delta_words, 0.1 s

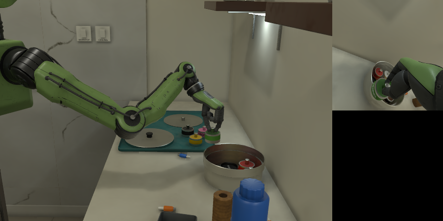R 170 434 1129, 2 99 -16, 90 -8 -44, 2, tips 15 34 124, 16 58 125, 6 44 68, -10 41 60. Base. Camera 585, 0 31 95, 100 -1 0

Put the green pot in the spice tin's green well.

R right 23 near 58 cw 12 close 2t500506498i501495498m500500500r500500501 B500500500
